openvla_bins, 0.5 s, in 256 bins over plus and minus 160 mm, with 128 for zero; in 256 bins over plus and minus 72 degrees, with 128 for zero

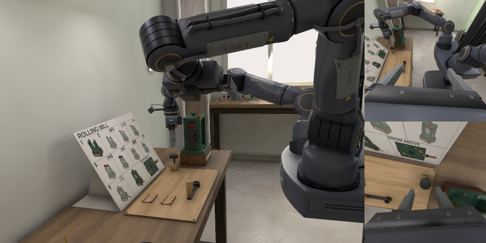R -41 88 1256, 4 98 19, 0 -19 98, 52. L 60 -60 657, 41 29 87, 90 2 -43, 110. Base. Camera 459, -5 -98 -19

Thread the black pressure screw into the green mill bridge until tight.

129 164 136 128 125 127 121 128 128 128 128 128 128 255 128 128 128
